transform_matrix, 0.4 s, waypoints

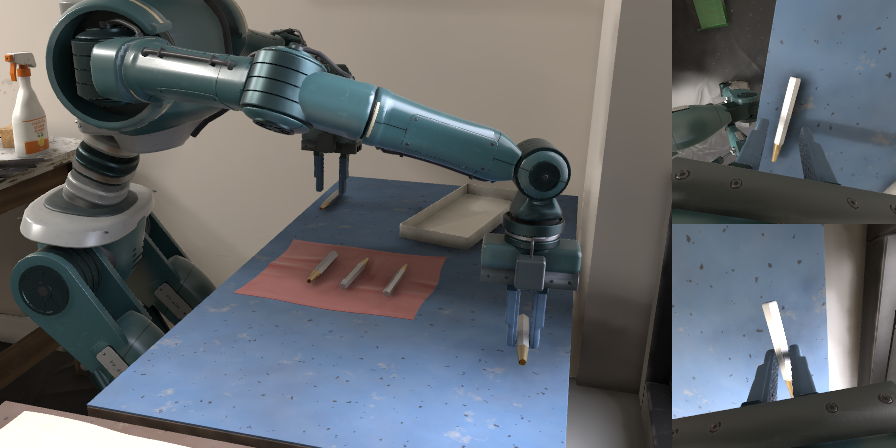R 606 -382 37, 0 -1 -100, 99 -11 0, 15. L 296 245 36, 0 -1 -100, 98 -18 0, 36. Base. Camera 475 -1287 475, -10 94 -32, 99 11 1
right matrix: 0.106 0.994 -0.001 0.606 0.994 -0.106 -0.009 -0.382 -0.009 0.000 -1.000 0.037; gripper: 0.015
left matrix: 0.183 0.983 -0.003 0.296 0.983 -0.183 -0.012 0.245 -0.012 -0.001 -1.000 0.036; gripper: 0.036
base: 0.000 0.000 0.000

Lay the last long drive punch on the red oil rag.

right matrix: 0.131 0.991 -0.001 0.543 0.991 -0.131 -0.004 -0.327 -0.004 0.000 -1.000 0.058; gripper: 0.000
left matrix: 0.188 0.982 -0.003 0.295 0.982 -0.188 -0.013 0.243 -0.014 -0.001 -1.000 0.013; gripper: 0.000
